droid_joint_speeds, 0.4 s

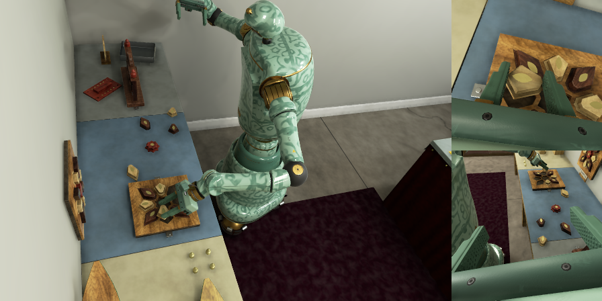R joints 67 62 -12 115 -76 101 -75, 396 -229 387, 0 92 -40, 97 10 23, 110. L joints -11 70 16 101 -137 38 13, 539 548 74, 81 10 -58, 12 -99 1, 45. Torso joints 244. Base. Camera 571 1239 1161, -20 -65 -73, -98 14 14

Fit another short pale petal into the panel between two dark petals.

[0.00, 0.00, 0.00, 0.00, 0.00, 0.00, 0.00, 0.00, -0.03, -0.09, 0.05, 0.04, -0.15, 0.03, 0.06, 0.68, 0.000, 0.000, 0.000, 0.000]
